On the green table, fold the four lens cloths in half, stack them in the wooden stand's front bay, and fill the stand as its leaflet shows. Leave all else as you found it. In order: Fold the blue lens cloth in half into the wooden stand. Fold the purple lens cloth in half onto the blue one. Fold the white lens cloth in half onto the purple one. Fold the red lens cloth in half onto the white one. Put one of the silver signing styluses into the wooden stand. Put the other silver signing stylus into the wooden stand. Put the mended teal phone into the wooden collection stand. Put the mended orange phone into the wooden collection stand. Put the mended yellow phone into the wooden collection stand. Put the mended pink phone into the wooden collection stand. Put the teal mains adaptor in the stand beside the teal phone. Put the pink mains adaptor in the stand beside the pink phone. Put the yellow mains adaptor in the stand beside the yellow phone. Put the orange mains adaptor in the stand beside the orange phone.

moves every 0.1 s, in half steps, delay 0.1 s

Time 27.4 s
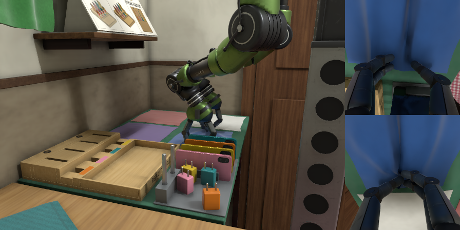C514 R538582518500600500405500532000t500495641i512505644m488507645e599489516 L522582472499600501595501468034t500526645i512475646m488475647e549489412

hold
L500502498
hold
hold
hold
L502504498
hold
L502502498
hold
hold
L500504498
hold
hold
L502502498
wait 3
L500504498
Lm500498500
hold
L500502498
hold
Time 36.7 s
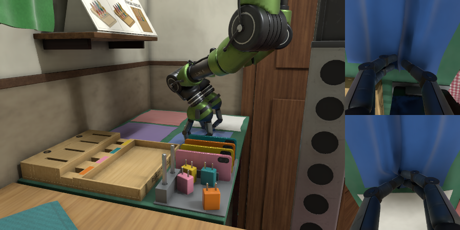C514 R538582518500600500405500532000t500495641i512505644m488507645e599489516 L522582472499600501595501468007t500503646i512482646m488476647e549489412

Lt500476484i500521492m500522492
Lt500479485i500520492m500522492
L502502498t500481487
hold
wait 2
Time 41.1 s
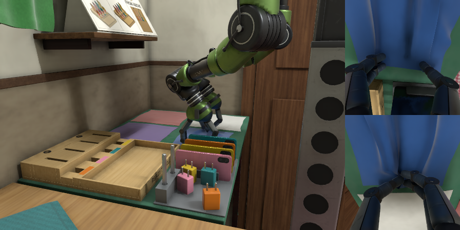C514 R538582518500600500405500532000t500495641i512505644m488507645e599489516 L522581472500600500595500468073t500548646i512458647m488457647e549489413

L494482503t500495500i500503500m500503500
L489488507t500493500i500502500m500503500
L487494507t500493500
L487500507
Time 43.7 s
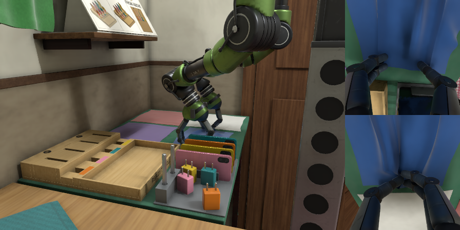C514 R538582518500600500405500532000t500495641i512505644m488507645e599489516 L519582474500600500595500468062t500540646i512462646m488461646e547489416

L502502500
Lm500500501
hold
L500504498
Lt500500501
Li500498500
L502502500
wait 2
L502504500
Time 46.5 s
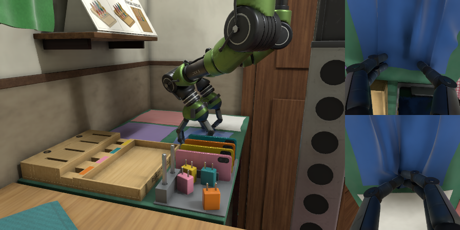C514 R538582518500600500405500532000t500495641i512505644m488507645e599489516 L519582474500600500595500468062t500540646i512461647m488461647e547489416

L502502498
hold
hold
L502504500m500499500
hold
hold
hold
hold
hold
Lt500500499
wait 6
L500500500500500500500i500501500
hold
hold
hold
L500500500500500500500
hold
hold
L502500500i500499500
Lt500502500i500497500m500496500
Lm500495500
Lm500495500
Lm500495500
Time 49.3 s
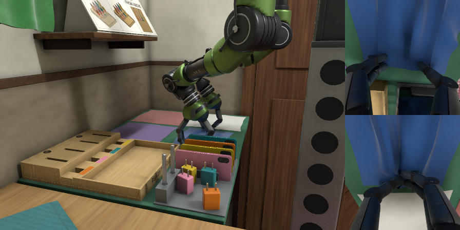C514 R538582518500600500405500532000t500495641i512505644m488507645e599489516 L519582474499600500595501469066t500542645i512459647m488458646e547489415

hold
Lt500501501
Lm500498501
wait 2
L500500500500500498500t500495500i500505500m500504500
L500502500
Lm500505500
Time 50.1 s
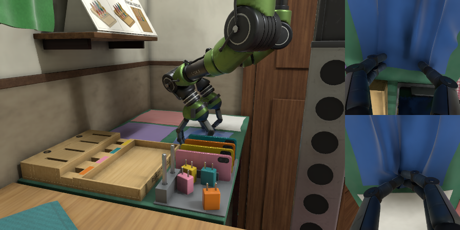C514 R538582518500600500405500532000t500495641i512505644m488507645e599489516 L519582474500600500595500469062t500540646i512462647m488459647e547489416

Lt500495500i500505500m500505500
L502504498t500495500i500505500
Lt500495500i500505500m500505500
Lt500495500i500505500
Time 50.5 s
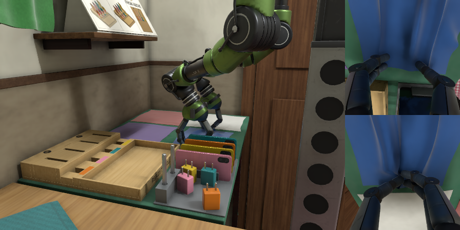C514 R538582518500600500405500532000t500495641i512505644m488507645e599489516 L518582474500600500595500469055t500535646i512466647m488460647e547489416

Lt500494500i500505500
L502502498i500505500
Lt500494500i500505500
L502504498t500494500i500505500m500505500
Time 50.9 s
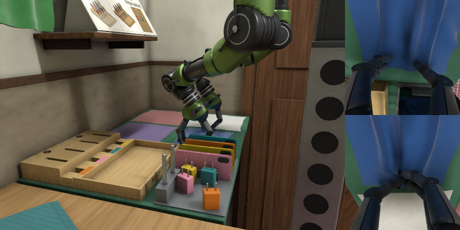C514 R538582518500600500405500532000t500495641i512505644m488507645e599489516 L519582474500600500595500469048t500532646i512471647m488461647e547489416

Lt500494500i500505500m500500499
Lt500494500i500505500
Lt500499499i500505500
L500502500i500505500
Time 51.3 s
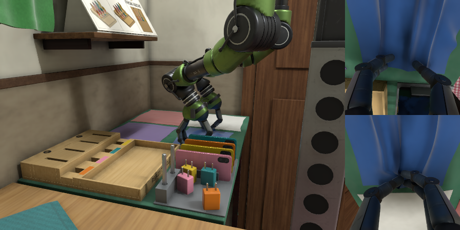C514 R538582518500600500405500532000t500495641i512505644m488507645e599489516 L519582474501600500595499469043t500529646i512476647m488461646e547489416

Li500505500
L500502500i500505500m500500501
L502504498i500505500
Li500506500
hold
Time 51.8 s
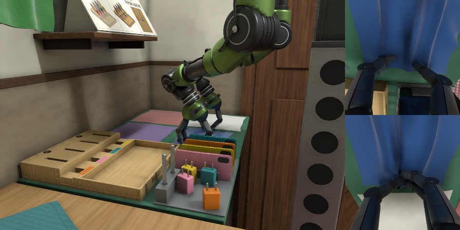C514 R538582518500600500405500532000t500495641i512505644m488507645e599489516 L518582474500600500595500469042t500529645i512480647m488462647e547489416

Lt500492498i500507498m500506499
L504504498t500481494i500515494m500515497
Lt500473489i500522490m500523495
Lt500477490i500520492m500522495
Lt500484494i500515495m500517496
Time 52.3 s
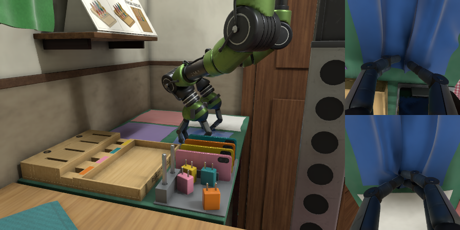C514 R538582518500600500405500532000t500495641i512505644m488507645e599489516 L519582474500600500595500469006t500509638i512495641m488477644e547489416

L500500500t500490497i500512497m500511498
L500502500t500491498i500514496
Lt500490496i500516494m500505499
L502504498t500489495i500517493m500505499
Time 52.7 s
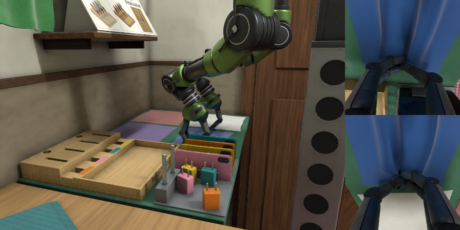C514 R538582518500600500405500532000t500495641i512505644m488507645e599489516 L519582474500600500595500469000t500504638i512496643m488490641e547489416

Lt500488495i500518492m500505499
Lt500487495
Lt500487494
Lt500486493i500519491m500505498
Lm500506498
Lt500486493
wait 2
R500500500 L500502498t500485492i500520490m500506497
R500494500502500502500 L500496498500500502500
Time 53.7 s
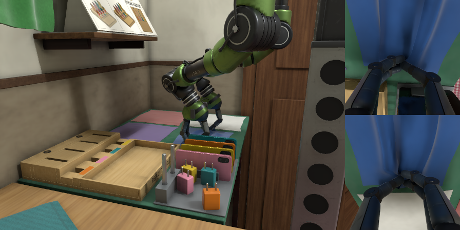C514 R538582518500600500405500532000t500495641i512505644m488507645e599489516 L519582474500600500595500469000t500503640i512497645m488492642e547489416

R500484500502500504500 L500488498501500506500
R500476500501500508500i500486493m500484492 L500480498501502508500m500507497
R500468502503500510500 L500470498503502510500t500485492i500521489
R498464502505500513500 L500464496505500513500
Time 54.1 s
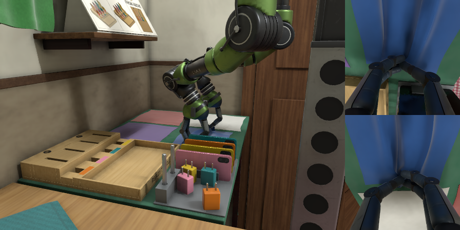C514 R537579518497600501405496532000t500495641i512505644m488506644e602489516 L518579474497600501595503468000t500502640i512497646m488492642e548489413

R498462502504500515500 L500462498504500515500
R494462501504500515500 L498462498504500517500t500485492m500508497
R492462503506500517500 L494462501506500519500
R488462503506500519500 L492462501506500519500i500522488
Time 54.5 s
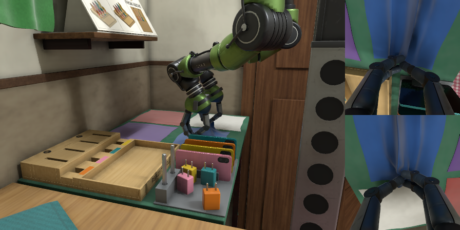C514 R536573519489599504406488531000t500495641i512505644m488505644e608488515 L518573473488599503594512468000t500502640i512497646m488491643e552488408

R490464503506500519500 L492466501506500519500t500484491m500509496
R490468503506500519500 L492470501506500517500
R492476503504500515500 L492476501504500515500i500523488
R492482503505500513500 L494480501505500513500
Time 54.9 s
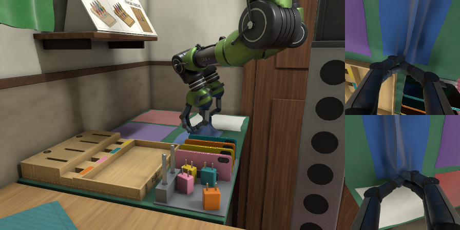C514 R534568519479597507408478531000t500495641i512505644m488505644e613488515 L516568474479597507592522469000t500502641i512497647m488492643e554488404

hold
Li500523487
Lt500483490m500510496
hold
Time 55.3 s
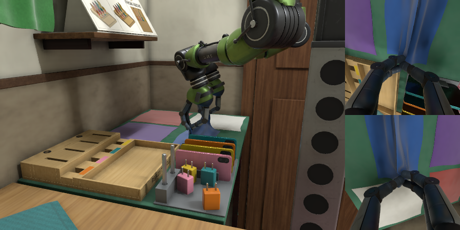C514 R533566520476597508408474531000t500495641i512505644m488505644e614487515 L515566474475597508592526469000t500502641i512498647m488492643e554487402

hold
R500492500502500504500 L500492500502500502500
R496482500501500506500 L498484502501500506500
R492470501503500510500 L494472501503500510500
R486462502504500515500 L490462501504500515500
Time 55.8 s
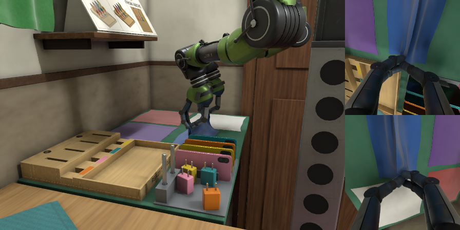C514 R533564520473596509409472530000t500495641i512505644m488505644e616487515 L515564474473596509591528469000t500502641i512498647m488492643e554487401

R479454504506500517500 L484454500506500517500
R475450505506500519500 L478448502506500519500
R471450505506500519500 L474448503506500519500i500523487
R467452505506500519500 L472452501506500519500
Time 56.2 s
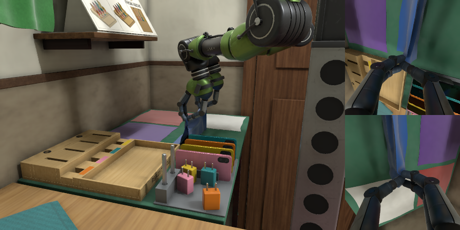C514 R528556521464592512412462529000t500496641i512505644m488505644e618486515 L511556475464593512588538470000t500502641i512498647m488492643e556486398

R464456502506500517500 L468456499506500517500
R458458499506500517500 L462460496506500517500
R452462497504500515500 L456462493504500515500
R449466492504500515500 L453466491504500515500
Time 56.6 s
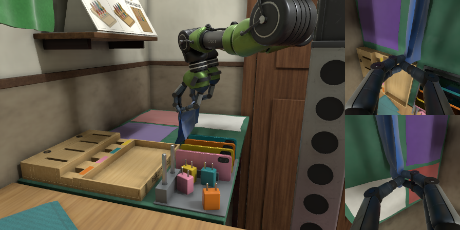C514 R522550521456588515416453528000t500496641i512505644m488505644e618487516 L505550475456588515584547472000t500502641i512498647m488492643e557486396

R449470490503500512500 L453470489503500512500
R451476489503500510500 L455476487503500510500
R459482492 L463482488501500508500
R469488493502500504500 L471488491
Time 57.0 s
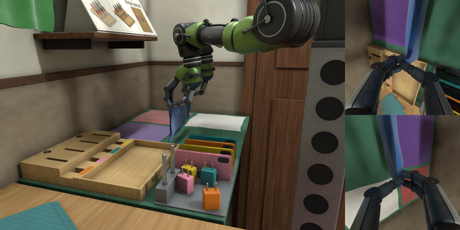C514 R513545520451585517419448527000t500496641i512505644m488505644e613488516 L498545473451585517581552473000t500502641i512498647m488492643e559486397

R482492496 L483492494
hold
hold
hold
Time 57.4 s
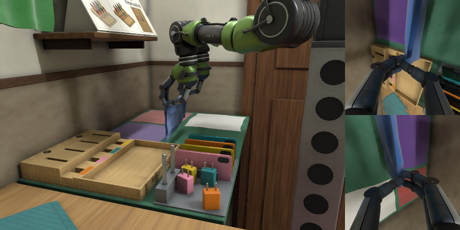C514 R511544519450585517420447527000t500496641i512505644m488505644e611488516 L495545472450585517580553473000t500502641i512498647m488492643e560486398

hold
hold
hold
hold
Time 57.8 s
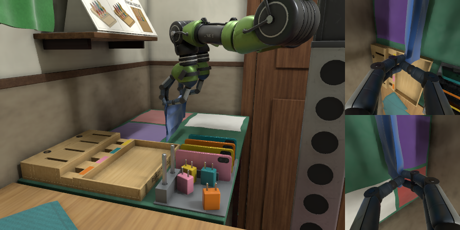C514 R511544519450585517420447527000t500496641i512505644m488505644e611488516 L495545472450585517580553473000t500502641i512498647m488492643e560486398

R504498498
hold
hold
R502500500
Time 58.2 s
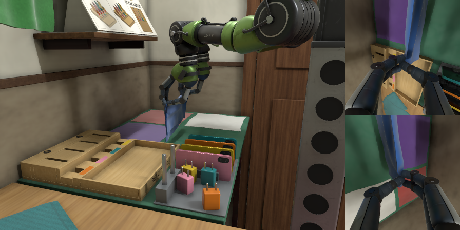C514 R511544519450585517420447527000t500496641i512505644m488505644e611488516 L495545472450585517580553473000t500502641i512498647m488492643e560486398

hold
hold
hold
hold
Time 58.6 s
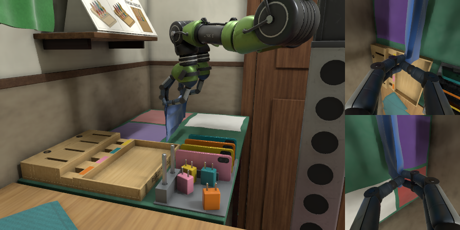C514 R511544519450585517420447527000t500496641i512505644m488505644e611488516 L495545472450585517580553473000t500502641i512498647m488492643e560486398

hold
R502498500
R502490500e500492500 L500490500e500492500
R502478500e500480500 L500480500e500480500
R502472500e500472500 L500472500e500472500
R502476500e500474500 L502476500e500474500
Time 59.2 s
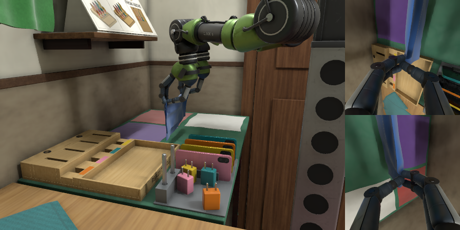C514 R511542519450585517420447527000t500496641i512505644m488505644e611486516 L495542472450585517580553473000t500502641i512498647m488492643e560483398

hold
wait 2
R500498498
hold
hold
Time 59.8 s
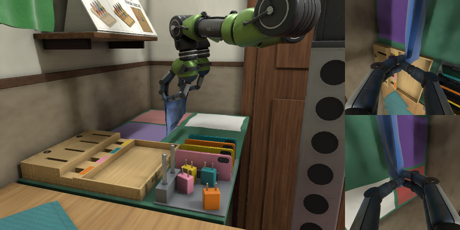C514 R511540519450585517420447527000t500496641i512505644m488505644e611484516 L495540472450585517580553473000t500502641i512498647m488492643e560481398

B500500502
B501500511
B501500526
B502500543
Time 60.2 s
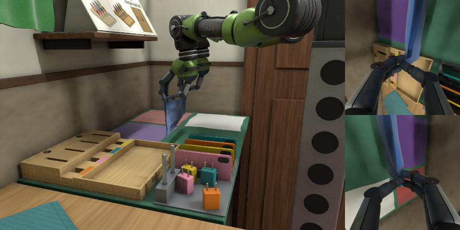C514 R510540517449585516419447525000t500496641i512505644m488505644e609484517 L495540470449585515581553475000t500502641i512498647m488492643e562481397

B503500555
B504500563
B504500565
B503500562
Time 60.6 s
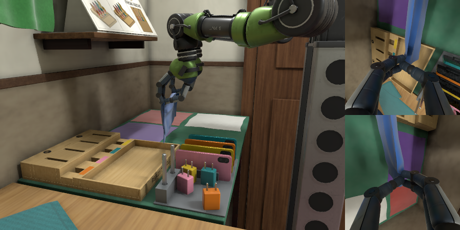C514 R499540504448585507416447511000t500496641i512505644m488505644e596484521 L493540455448585507584553489000t500502641i512498647m488492643e572481394

B503500553
B502500540
B501500523
hold
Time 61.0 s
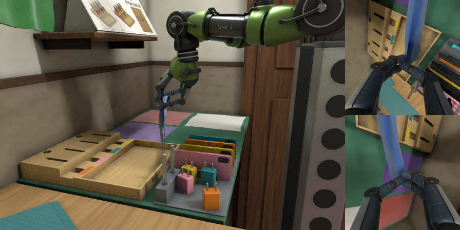C514 R492540491447585499415447499000t500496641i512505644m488505644e587484522 L493540441447585499585553501000t500502641i512498647m488493643e579481393

hold
hold
hold
hold
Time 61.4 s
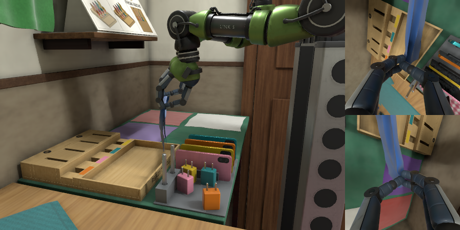C514 R493540490447585499415447498000t500496641i512505644m488505644e587484522 L493540441447585499585553501000t500502641i512498647m488493643e579481393

R499500490500504500500 L493500491500504500500
R498500480500510500500 L484500480500508500500
R496498463500516502500 L472498465500516502500
R493498449500522502500 L463498454500522502500
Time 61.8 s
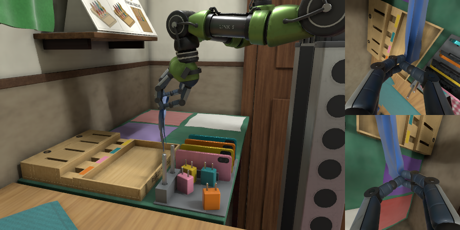C514 R492540489447585501415447501000t500496641i512505644m488505644e586484522 L492541439447585500585553499000t500502641i512498647m488493643e580481394

R493498437500526500500 L458498441500526502500
R492500427498528500500 L455500433498528500500
R494500423498526498500 L458500427498526500500
R498500423498526498500 L460500427498524498500
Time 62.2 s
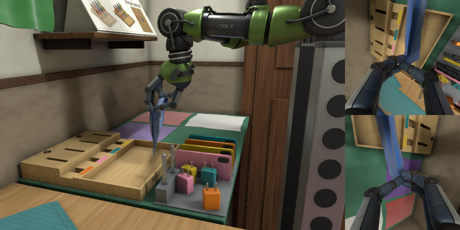C514 R491540479447585508416447513000t500496641i512505644m488505644e579485519 L485540430447585508584553487000t500502641i512498647m488492643e580482400

R502500424498522498500 L466500428498522498500
R504500424498520498500 L471500431498520498500
R508500426498516496500 L475500433498516496500
R508500428498512496500 L479500433498512496500
